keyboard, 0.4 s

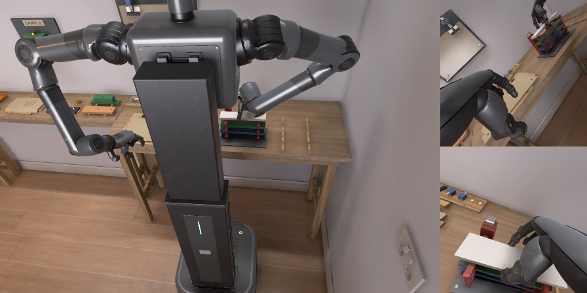R 36 823 1084, -27 96 4, 32 5 95, 28, tips 16 13 123, 26 70 125, 6 45 63, -13 42 57. L -416 829 891, 11 95 29, -51 30 -81, 32, tips 17 -13 123, 26 -79 125, 6 -44 75, -13 -40 67. Base. Camera 1772, -5 68 73, 100 7 0

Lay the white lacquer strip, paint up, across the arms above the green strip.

R> f9 x15
